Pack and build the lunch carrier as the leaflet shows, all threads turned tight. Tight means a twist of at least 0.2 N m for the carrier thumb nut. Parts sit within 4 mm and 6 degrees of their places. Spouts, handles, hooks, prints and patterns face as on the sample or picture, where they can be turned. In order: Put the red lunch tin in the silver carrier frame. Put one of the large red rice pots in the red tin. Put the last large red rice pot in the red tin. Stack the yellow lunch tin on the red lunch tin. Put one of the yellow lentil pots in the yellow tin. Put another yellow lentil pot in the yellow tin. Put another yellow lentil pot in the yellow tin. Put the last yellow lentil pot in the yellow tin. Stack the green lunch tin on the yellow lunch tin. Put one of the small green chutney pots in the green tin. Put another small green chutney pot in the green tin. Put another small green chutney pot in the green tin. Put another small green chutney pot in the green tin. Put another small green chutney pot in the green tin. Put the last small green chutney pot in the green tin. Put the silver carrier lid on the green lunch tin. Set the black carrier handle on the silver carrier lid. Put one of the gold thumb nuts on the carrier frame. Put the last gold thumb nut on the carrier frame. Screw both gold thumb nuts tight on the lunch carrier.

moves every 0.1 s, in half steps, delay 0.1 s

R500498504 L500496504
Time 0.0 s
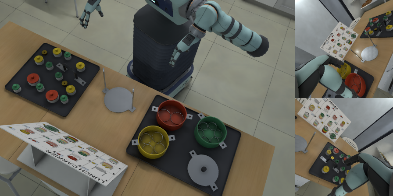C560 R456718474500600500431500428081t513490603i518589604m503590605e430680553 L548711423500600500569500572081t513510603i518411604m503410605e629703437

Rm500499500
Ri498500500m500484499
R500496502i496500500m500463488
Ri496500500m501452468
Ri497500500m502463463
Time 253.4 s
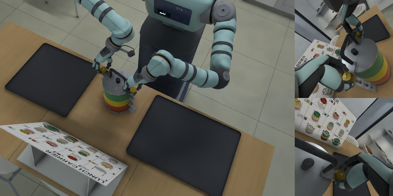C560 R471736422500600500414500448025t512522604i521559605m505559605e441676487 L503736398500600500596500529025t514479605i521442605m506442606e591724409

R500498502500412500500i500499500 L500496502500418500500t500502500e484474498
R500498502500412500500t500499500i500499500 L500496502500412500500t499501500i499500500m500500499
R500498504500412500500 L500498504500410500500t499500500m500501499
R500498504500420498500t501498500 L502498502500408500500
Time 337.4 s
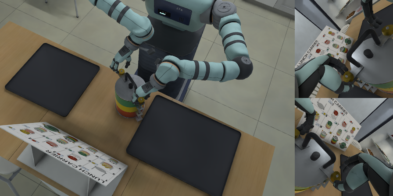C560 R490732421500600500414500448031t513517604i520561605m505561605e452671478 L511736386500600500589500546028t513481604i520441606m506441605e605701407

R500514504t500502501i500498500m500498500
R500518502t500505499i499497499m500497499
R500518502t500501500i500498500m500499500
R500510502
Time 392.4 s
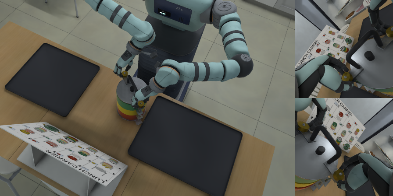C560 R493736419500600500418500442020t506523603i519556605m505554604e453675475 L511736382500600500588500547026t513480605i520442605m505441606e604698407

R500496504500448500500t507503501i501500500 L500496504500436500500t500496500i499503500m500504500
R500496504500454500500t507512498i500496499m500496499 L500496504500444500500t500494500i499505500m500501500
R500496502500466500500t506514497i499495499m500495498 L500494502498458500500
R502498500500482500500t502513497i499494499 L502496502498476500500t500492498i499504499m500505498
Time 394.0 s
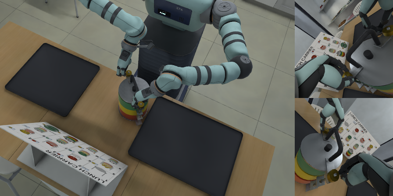C560 R492736418500600500448500414000t511541599i519544603m505548603e444678482 L511736381500600500597500526015t521472604i520445605m504445605e604700407

Rt501490502 Lt498501500i500499500m499499500
Rt501494501 Lt498502500m500498500
Rt501495501 L502496502500500500500t498502500i500498500m500497500
Rt501492501i500505500m500504501 Lt498500500i500501500m501500500
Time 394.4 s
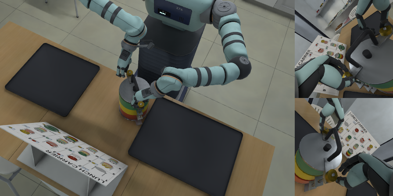C560 R492736419500600500448500414014t512526604i520552605m506553605e444678482 L511736381500600500598500520018t522474604i520444605m503443605e603701407

Rt501487500i500509500m500509500 Lt498503500i500497500m500497500
Rt501487499 Lt496508500i500495500m500494500
Rt500495500 Lt493509500m501493500
Rt500501500 Lt493506500i500497500m502497500
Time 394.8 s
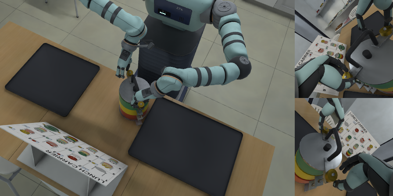C560 R492736419500600500448500414032t513515605i520559605m506559605e444678482 L511736381500600500598500520025t520478604i520441605m503440605e603701407

R500496502t499504500 Lm502501500
R500494502 L500494504t498500500
R500488502 L500488502
R502482502t500501500 L502482502
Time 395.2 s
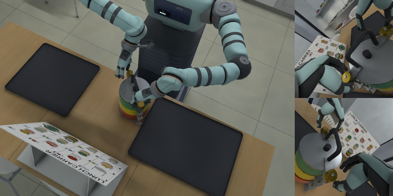C560 R492736419500600500448500414033t513516605i520561606m506562605e444678482 L511736381500600500598500520033t513484604i520438605m505438605e603701407

R502476502 L502476504
R500474502 L502474504
R500476502 L500478502
R500484502 L500484502
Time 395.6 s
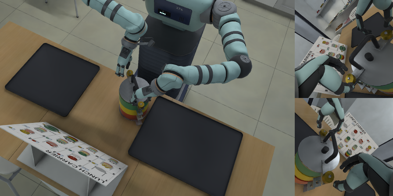C560 R492732419500600500449500414032t513517604i520561606m506562605e445676483 L511732382500600500598500520032t513483604i520438605m506438605e603699407

R500492502
hold
hold
L502502500
L502508500t500498500i500502500m500502500
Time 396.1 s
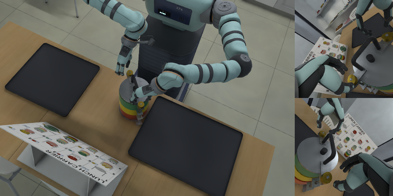C560 R492730419500600500448500414032t513517604i520561606m506562605e445675483 L511730381500600500598500520032t513483604i520438605m506438605e603698407

L500516500t500496500
L500520500t501486498i499507499m500507498
L502516502t500498500i500501500m500502500
L502512502t499502500m500499500
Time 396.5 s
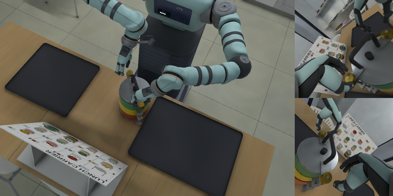C560 R492730419500600500448500414032t513517604i520561606m506562605e445675483 L511734381500600500598500520026t513479604i520441605m506441605e603700407

Lt499506501
Lt499505501
Lt500502500
hold
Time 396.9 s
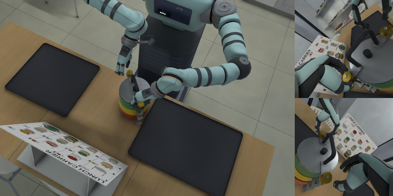C560 R492730419500600500448500414032t513517604i520561606m506562605e445675483 L511736381500600500598500520028t513481604i520441605m506440605e603701407

Lt500499500
hold
R506496503
R515500506
R525502509
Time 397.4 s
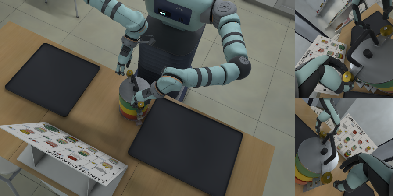C560 R493730419500600500448500414032t513517604i520561606m506562605e445675483 L511736381500600500598500520028t513481604i520441605m506440605e603701407

R529502507
R525500507
hold
hold
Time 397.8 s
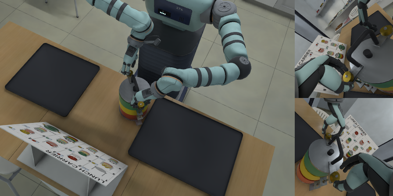C560 R499731420499600500448500414032t513517604i520561606m506562605e448674480 L511736381500600500598500520028t513481604i520441605m506440605e603701407

hold
R500508502
R500518502t500502500i500498500m500498500
R500522502t500506499i500497499
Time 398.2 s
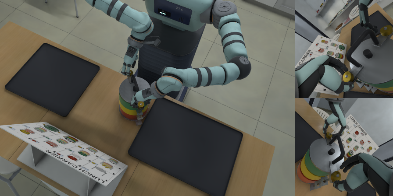C560 R499733420500600500448500414032t513517604i520561606m506562605e448675480 L511736381500600500598500520028t513481604i520441605m506440605e603701407

R500520502t500502500i500499500
R500510504t500506499i500496499m500498499
Rt500498500i500501500m500500501
R502498502
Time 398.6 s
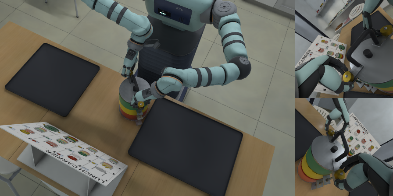C560 R498737420500600500448500414025t513521604i520558605m506559604e448677479 L511736381500600500598500520028t513481604i520441605m506440605e603701407

hold
Rt500499500m500499499 L500498504500498500500
R500496502500498500500i500499500m500499499 L500498504500484500500m500501500
R498496502500494500500 L499498506500466500500
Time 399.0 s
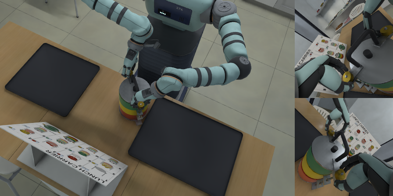C560 R499737420500600500449500414028t513519604i520560605m506559605e448677479 L511736381500600500597500522028t513481604i520441605m506440605e603701407

R500496502500492500500 L499496506500446500500
R500496502500490500500 L500496504500430498500
R500496502500490500500 L500496504500424498500
R500496502498490500500t500502500i500498500m500498500 L500496504500424500500t500497500i500502500m500502500
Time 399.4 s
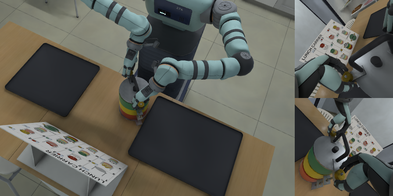C560 R498736420500600500454500411027t513519604i520559605m506559605e447677479 L511736381501600500579499562028t513481604i520441605m506441605e603695407

R500498502498490498500t500504500i500496500m500496500 L500496502498438502500t500495500i500505500m499500500
L500496502498456502500m499500500
R502496502500498500500t500504500i500501500m500496500 L500496502500476500500t500496500i500505500m500499500
R502496502t500504499i500498499m500498499 L502496502500496500500t501494498i500502499m500503499
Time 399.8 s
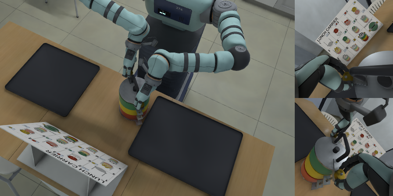C560 R498737420500600500459500409023t513521604i520557605m506556605e445678481 L510736381500600500548501588023t512478605i520444606m505441605e598689409

Rt502517495i499491498m499493497 L504498502500518500500t502481494i499508497m500510497
Rt502522493i498488497m499490496 L504498500500538500500t504472488i498513495m500514494
Rm499490496 L502496500500548500500t503473488i498514495m500513495
Rt502521493i498488497m500489496 L502496500500550500500t503471487i498515495m500514495
